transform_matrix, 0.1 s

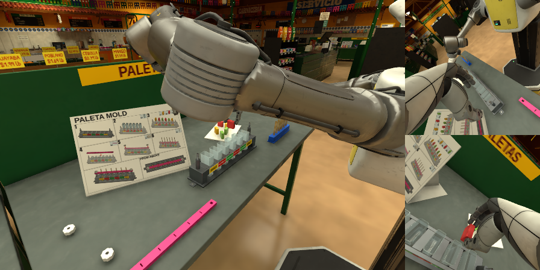R 613 -6 969, 1 0 -100, 100 0 1, 34, tips 14 24 134, 25 74 135, 7 74 135, -11 44 64. L 569 317 1122, 0 0 -100, 22 97 0, 64, tips 12 -10 134, 26 -91 135, 7 -91 135, -11 -44 71. Base. Camera 122 742 1328, 60 -67 -44, -75 -67 -1
right matrix: -0.003 1.000 0.007 0.613 1.000 0.003 -0.003 -0.006 -0.003 0.007 -1.000 0.969; gripper: 0.034; thumb: 0.014 0.024 0.134; index: 0.025 0.074 0.135; middle: 0.007 0.074 0.135; ring: -0.011 0.044 0.064
left matrix: -0.974 0.225 -0.003 0.569 0.225 0.974 0.002 0.317 0.003 0.001 -1.000 1.122; gripper: 0.064; thumb: 0.012 -0.010 0.134; index: 0.026 -0.091 0.135; middle: 0.007 -0.091 0.135; ring: -0.011 -0.044 0.071
base: 0.000 0.000 0.000

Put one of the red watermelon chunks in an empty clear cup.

right matrix: -0.002 1.000 0.003 0.585 1.000 0.002 -0.005 0.034 -0.005 0.003 -1.000 0.968; gripper: 0.019; thumb: 0.015 0.029 0.133; index: 0.025 0.071 0.135; middle: 0.007 0.070 0.134
left matrix: -0.974 0.225 -0.002 0.569 0.225 0.974 0.002 0.317 0.003 0.002 -1.000 1.122; gripper: 0.065; thumb: 0.012 -0.011 0.134; index: 0.026 -0.090 0.135; ring: -0.011 -0.044 0.070
